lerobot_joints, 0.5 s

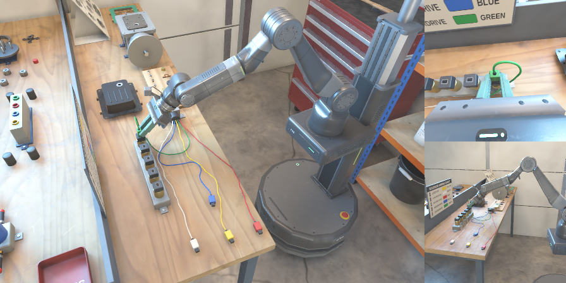R joints 10 50 62 8 22 -10, 808 -184 103, 71 -7 -70, -10 -99 0, 19. Torso joints 402. Base. Camera 993 684 932, -33 -61 -72, -88 47 1
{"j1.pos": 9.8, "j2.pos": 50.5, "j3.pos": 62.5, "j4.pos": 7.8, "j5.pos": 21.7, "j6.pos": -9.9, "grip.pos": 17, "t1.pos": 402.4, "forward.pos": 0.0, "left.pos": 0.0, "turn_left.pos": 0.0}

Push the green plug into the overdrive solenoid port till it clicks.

{"j1.pos": 9.8, "j2.pos": 50.6, "j3.pos": 62.3, "j4.pos": 7.4, "j5.pos": 22.2, "j6.pos": -9.5, "grip.pos": 29, "t1.pos": 402.6, "forward.pos": 0.0, "left.pos": -0.1, "turn_left.pos": 0.0}
